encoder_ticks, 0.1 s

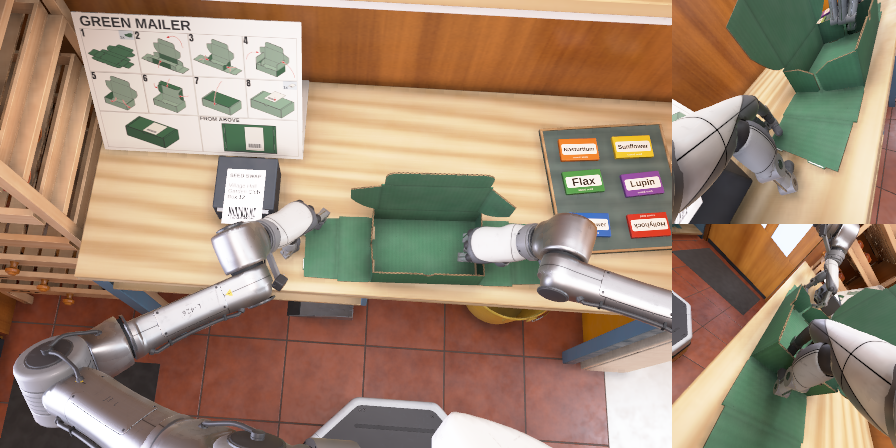R joints 37 50 -68 117 56 -43 -23, 506 -105 18, 19 1 -98, 1 100 1, 0, tips 19 44 121, 21 57 124, 7 49 67, -13 41 78. L joints 20 60 -58 114 30 -31 29, 525 236 6, 6 -10 -99, -76 64 -11, 28, tips 15 -20 121, 17 -82 123, 6 -47 80, -11 -43 71. Torso joints 817. Base. Camera 128 144 1246, 33 3 -94, 7 -100 -1
2469,2622,1269,3375,2684,1563,1781,0,19,44,121,21,57,124,7,49,67,-13,41,78,2270,2733,1390,3349,2386,1692,2379,28,15,-20,121,17,-82,123,6,-47,80,-11,-43,71,817,0,0,2048

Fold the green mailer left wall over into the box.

2471,2617,1262,3359,2698,1566,1769,0,20,61,113,22,48,120,7,48,68,-13,44,84,2271,2731,1388,3344,2386,1694,2377,28,15,-19,122,17,-82,123,6,-47,80,-11,-43,71,816,0,0,2048
